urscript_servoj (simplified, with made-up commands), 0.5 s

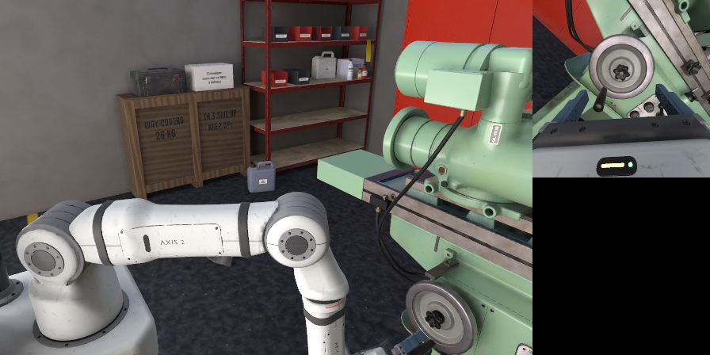R joints 39 78 96 -39 -86 -48, 652 -293 692, 100 0 1, -1 -62 79, 110. Torso joints 442. Camera 50 -647 1353, 51 77 -38, 83 -55 0
servoj([0.6730, 1.3678, 1.6804, -0.6770, -1.5070, -0.8458])
rq_move(0)
set_torso([0.442])

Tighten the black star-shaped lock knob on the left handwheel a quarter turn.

halt
